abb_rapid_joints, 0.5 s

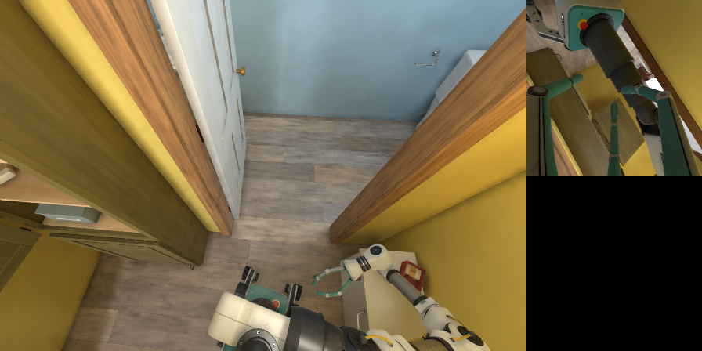R joints 40 64 -86 87 -47 82 18, 216 -185 722, -64 69 -33, -53 -9 84, 66, tips 0 -73 200, 20 11 199, -19 11 200. Torso joints 310. Base. Camera 95 11 1817, 45 16 -88, 33 -94 -1
MoveAbsJ [40.0,64.2,-86.4,87.1,-47.2,82.5,18.2], vmax, fine, tool0;
g_MoveTo 65.7;
Set_thumb [0.0,-73.2,199.9];
Set_index [19.5,11.3,199.5];
Set_middle [-19.0,11.0,199.6];
Set_torso [309.8];
Set_base [0.0,0.0,0.0];

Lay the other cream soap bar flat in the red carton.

MoveAbsJ [34.8,58.4,-88.8,90.2,-38.2,80.9,18.3], vmax, fine, tool0;
Set_thumb [0.0,-73.4,199.8];
Set_index [19.6,11.3,199.4];
Set_middle [-18.7,11.5,199.5];
